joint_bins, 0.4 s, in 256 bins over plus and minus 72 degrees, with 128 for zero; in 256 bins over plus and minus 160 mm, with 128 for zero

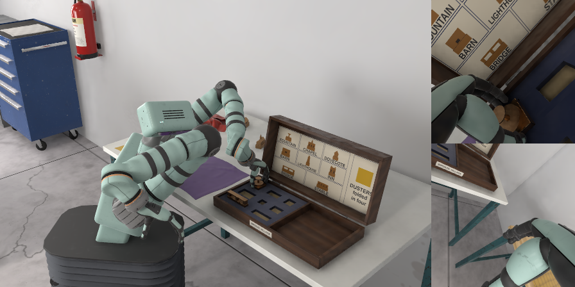R joints 152 21 64 139 6 140 -7, 258 -390 185, 0 0 -100, 100 0 0, 81, tips 13 -10 103, 18 89 104, 3 90 105. L joints 143 58 -107 123 125 -112 172, 505 143 47, 0 0 -100, -68 -74 0, 49, tips 13 -8 105, 18 -70 105, 3 -70 105. Torso joints 89. Base. Camera 520 -1407 953, -10 90 -43, 99 10 -3

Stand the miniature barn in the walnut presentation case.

128 128 128 128 128 128 128 255 128 128 128 128 128 128 128 128 128 138 135 132 127 137 124 116 163 128 129 128 128 127 128 128 126 128 128 128 128 128
